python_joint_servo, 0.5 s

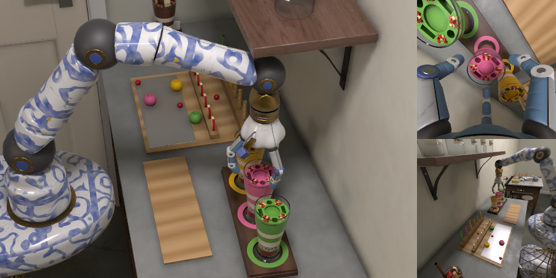R joints 17 27 3 80 -2 73 -121, 547 -135 1013, 0 0 -100, -29 96 -1, 89, tips 0 -53 146, 46 26 147, -45 26 146. Torso joints 482. Base. Camera 205 -1151 2053, 16 73 -67, 98 -21 0
arm.servo_j([0.305, 0.469, 0.052, 1.403, -0.028, 1.266, -2.112])
arm.gripper.move(0.089)
arm.move_thumb(0.000, -0.053, 0.146)
arm.move_index(0.046, 0.026, 0.147)
arm.move_middle(-0.045, 0.026, 0.146)
torso.move(0.482)
base.move(0.000, 0.000, 0.000)

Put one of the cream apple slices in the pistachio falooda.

arm.servo_j([0.305, 0.464, 0.053, 1.391, -0.028, 1.283, -2.112])
